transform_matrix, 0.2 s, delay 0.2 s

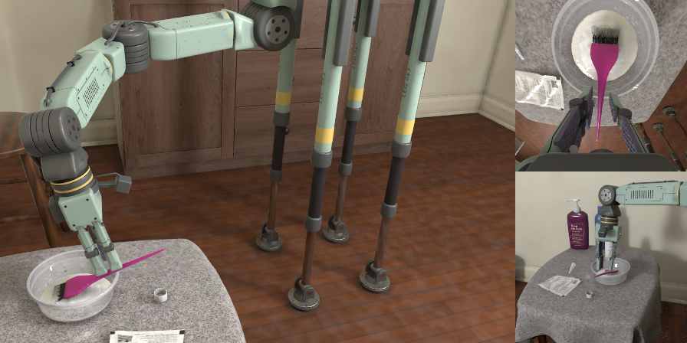R 663 434 486, -24 4 -97, -4 -100 -3, 27. Camera 668 1181 1036, -31 -83 -46, -94 32 5
matrix: 0.971 -0.042 -0.237 0.663 -0.033 -0.999 0.043 0.434 -0.239 -0.034 -0.970 0.486; gripper: 0.027

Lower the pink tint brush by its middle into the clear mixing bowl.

matrix: 0.999 -0.037 -0.002 0.665 -0.036 -0.987 0.158 0.435 -0.007 -0.158 -0.987 0.531; gripper: 0.038
